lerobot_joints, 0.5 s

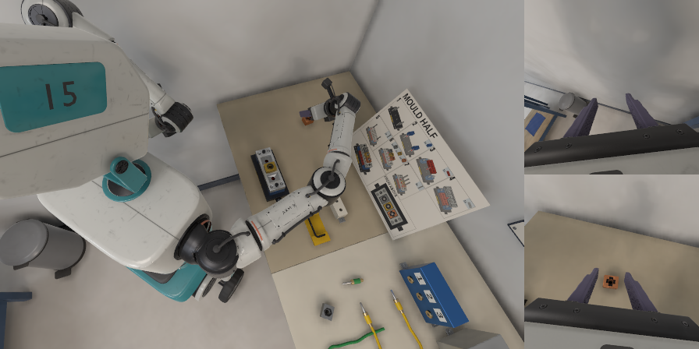R joints 86 28 -88 44 -64 60 -49, 710 -179 949, 33 51 -80, 83 -55 -1, 61. L joints 142 9 -123 128 -53 95 161, 274 227 1066, 2 73 -69, 96 -21 -20, 67. Torso joints 370. Base. Camera 34 -355 1780, 36 21 -91, 52 -85 1
{"right_j1.pos": 85.6, "right_j2.pos": 28.5, "right_j3.pos": -88.4, "right_j4.pos": 43.9, "right_j5.pos": -64.5, "right_j6.pos": 60.5, "right_j7.pos": -48.9, "right_grip.pos": 48, "left_j1.pos": 142.4, "left_j2.pos": 9.0, "left_j3.pos": -122.6, "left_j4.pos": 128.2, "left_j5.pos": -52.9, "left_j6.pos": 95.2, "left_j7.pos": 161.4, "left_grip.pos": 52, "t1.pos": 369.8, "forward.pos": 0.0, "left.pos": 0.0, "turn_left.pos": 0.0}

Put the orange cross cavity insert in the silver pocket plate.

{"right_j1.pos": 84.9, "right_j2.pos": 28.2, "right_j3.pos": -88.6, "right_j4.pos": 43.6, "right_j5.pos": -64.9, "right_j6.pos": 59.6, "right_j7.pos": -49.6, "right_grip.pos": 48, "left_j1.pos": 142.4, "left_j2.pos": 9.0, "left_j3.pos": -122.6, "left_j4.pos": 128.2, "left_j5.pos": -52.9, "left_j6.pos": 95.2, "left_j7.pos": 161.4, "left_grip.pos": 52, "t1.pos": 369.8, "forward.pos": 0.0, "left.pos": 0.0, "turn_left.pos": 0.0}
